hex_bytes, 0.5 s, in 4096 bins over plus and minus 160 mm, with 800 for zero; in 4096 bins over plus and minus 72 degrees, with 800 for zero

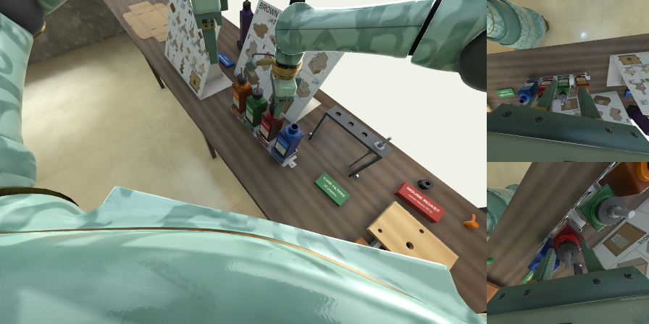R 103 389 378, 0 100 0, -4 0 100, 48. L -76 234 406, 0 100 0, -28 0 96, 40. Base. Camera 567, 0 90 43, 100 0 0

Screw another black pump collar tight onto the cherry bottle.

8038027FA8038031CA8F5800800800800800800A33800800800
